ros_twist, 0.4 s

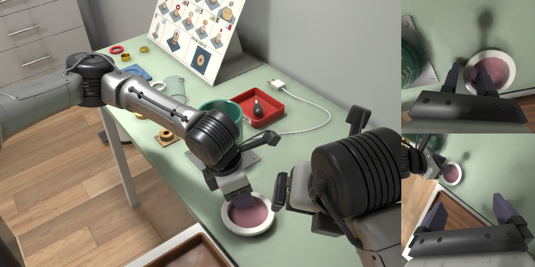R 470 -93 205, 23 42 -88, 70 -70 -16, 94. L 489 103 30, 26 -10 -96, -37 -93 0, 36. Base. Camera 184 -305 635, 37 66 -65, 83 -55 -9

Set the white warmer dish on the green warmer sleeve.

right_twist: {linear: {x: 0.000, y: 0.000, z: 0.000}, angular: {x: 0.00, y: 0.00, z: 0.00}}
right_gripper: {position: 0.094}
left_twist: {linear: {x: 0.000, y: 0.000, z: 0.000}, angular: {x: 0.00, y: 0.00, z: 0.01}}
left_gripper: {position: 0.000}
cmd_vel: {linear: {x: 0.000, y: 0.000}, angular: {z: 0.000}}
